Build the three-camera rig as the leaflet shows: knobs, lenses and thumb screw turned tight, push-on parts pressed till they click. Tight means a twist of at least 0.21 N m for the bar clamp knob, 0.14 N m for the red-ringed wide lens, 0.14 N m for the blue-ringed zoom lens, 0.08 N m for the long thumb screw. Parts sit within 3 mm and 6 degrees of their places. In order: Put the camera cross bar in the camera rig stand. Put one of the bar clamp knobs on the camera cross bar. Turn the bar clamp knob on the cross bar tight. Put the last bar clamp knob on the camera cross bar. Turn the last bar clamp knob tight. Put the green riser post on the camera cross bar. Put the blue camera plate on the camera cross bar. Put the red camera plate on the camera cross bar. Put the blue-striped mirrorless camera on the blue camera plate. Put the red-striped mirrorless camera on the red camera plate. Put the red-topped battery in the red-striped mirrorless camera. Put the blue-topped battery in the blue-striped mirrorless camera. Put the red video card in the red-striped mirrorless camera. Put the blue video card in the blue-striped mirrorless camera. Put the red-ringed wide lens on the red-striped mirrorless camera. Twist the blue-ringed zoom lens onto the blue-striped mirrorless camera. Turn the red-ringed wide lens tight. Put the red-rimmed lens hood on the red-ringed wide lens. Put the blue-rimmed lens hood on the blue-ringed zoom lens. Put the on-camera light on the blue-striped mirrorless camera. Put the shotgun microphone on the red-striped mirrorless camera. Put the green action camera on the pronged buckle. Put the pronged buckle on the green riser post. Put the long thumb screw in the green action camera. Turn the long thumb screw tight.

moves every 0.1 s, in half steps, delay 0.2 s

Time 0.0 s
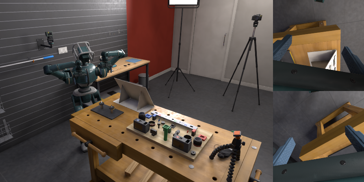C524 R348694737500600500587500549110e276652721 L412682777500600500586500550110e450641840

hold
R500496500 L500496500
R500486500e500486500 L500486500e500486500
R500472500e500470500 L500472500e500470500
R500460500e500458500 L500460500e500458500
R500450500e500454500 L500450500e498454500
R500446500e502454500 L500446500e498454500
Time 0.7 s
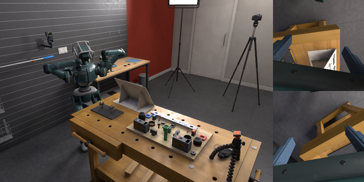C524 R348690737500600500587500549110e276649721 L412678777500600500586500550110e450638840

R500452500e500456500 L500452500e500456500
R500454500e500456500 L500454500e500456500
R500456500e500454500 L500456500e500456500
R500456500e500456500 L500456500e500456500
R500458500e500458500 L500458500e500458500
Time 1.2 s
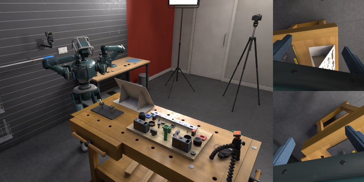C524 R348677737501600500587500549110e276638721 L412665777500600500586500550110e450626840

R500458500e500458500 L500458500e500458500
R500458500e500458500 L500458500e500458500
R500458500e500458500 L500458500e500458500
R500460500e500458500 L500460500e500458500
R500464500e500460500 L500464500e502458500
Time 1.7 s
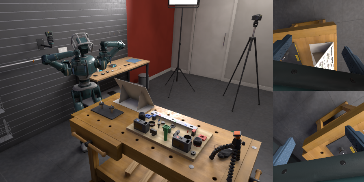C524 R348666737500600500587500549110e276626722 L412654777500600500586500550110e450615840

R500474500e498464498 L500474500e504464501
R500488500 L500488500e502480500
hold
hold
hold
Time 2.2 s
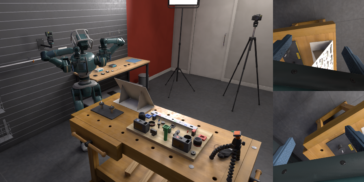C524 R348660737500600500587500549110e276617721 L412647777500600500586500550110e450605840

hold
hold
B503498497
B508494491
B514489484
B520484478
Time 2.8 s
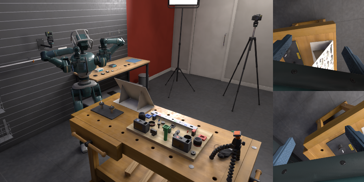C524 R347659735500600499587500549110e275617720 L412647775500600499587500549110e450606837

B525479471
B531474464
B536471459
B539468455
B543464451
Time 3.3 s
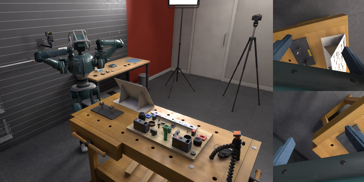C524 R336659720500600499592500540110e264617713 L404647753500600499591500541110e448606815

B545462448
B547460445
B548459443
B549458442
B549458443
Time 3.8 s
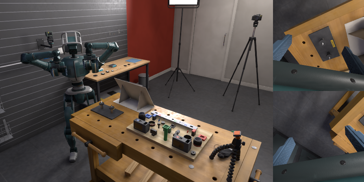C524 R310659692500600500597500522110e239617699 L382647712500600500597500523110e439606767

B548459444
B546461446
B543463449
B541466453
B538469456
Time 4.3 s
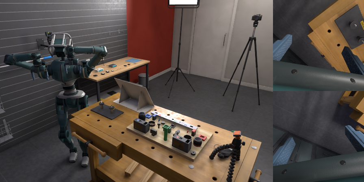C524 R276660668500600500600500502110e208617690 L351647673500600500600500503110e417606715

B533473462
B528477467
B523481474
B518486480
B512491487
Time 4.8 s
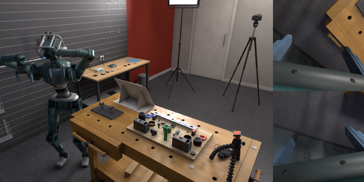C524 R249660656500600500599500488110e184617687 L324647651500600500599500489110e394606680

B505496494
hold
hold
hold
hold
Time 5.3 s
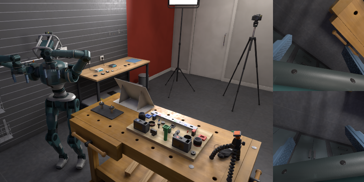C524 R243659654500600499599500485110e177617687 L318647646500600499599500486110e387606672

hold
hold
hold
B503498505
B509493515
B518487528
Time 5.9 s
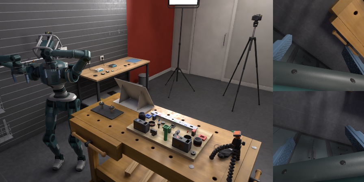C524 R243659654500600499599500485110e177617687 L318647646500600499599500486110e387606672

B527482540
B535477551
B542473561
B547470569
B551469574
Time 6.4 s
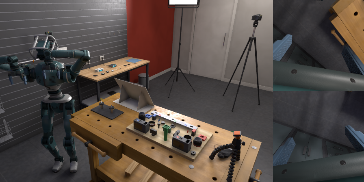C524 R243659640500600499600500495110e174617666 L319647641500600499600500497110e385606673

B553467578
B555466580
B554466579
B551469575
B547471570
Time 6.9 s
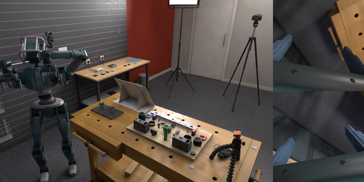C524 R250659606500600500597500522110e177617612 L323647627500600499597500523110e377606676

B543473564
B537476555
B529481544
B521485532
B514490521
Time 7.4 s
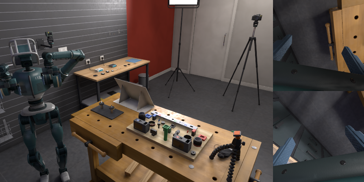C524 R264660578500600500589500546110e192617566 L330647615500600500589500546110e371606677

hold
hold
hold
hold
hold
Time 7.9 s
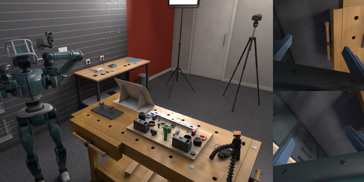C524 R269660571500600500586500551110e198617554 L332647613500600500585500552110e369606677

hold
hold
B504498503
B508496506
B513494510
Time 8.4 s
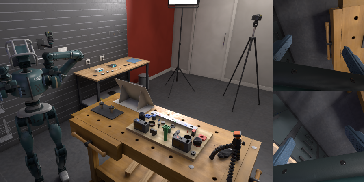C524 R269659571500600500586500551110e197617555 L332647613500600500585500552110e369606677

B517492512
B522490515
B526488518
B529486521
B533484524
